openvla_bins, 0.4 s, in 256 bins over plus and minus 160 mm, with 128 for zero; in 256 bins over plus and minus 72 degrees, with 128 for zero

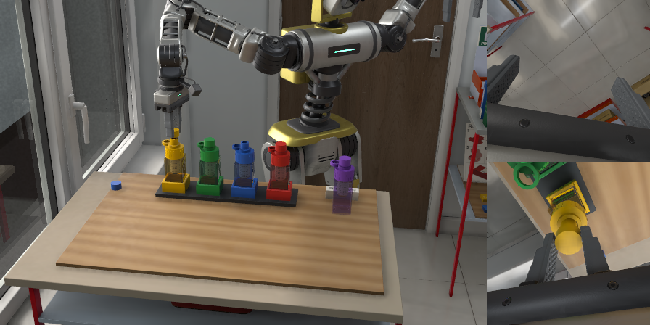R -191 -87 1744, 0 91 42, -40 38 -83, 28. L 639 -431 1877, 0 91 42, 88 -20 43, 110. Base. Camera 847, 0 -91 -42

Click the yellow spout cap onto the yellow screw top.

128 134 131 128 128 128 43 128 128 128 128 128 128 255 128 128 128
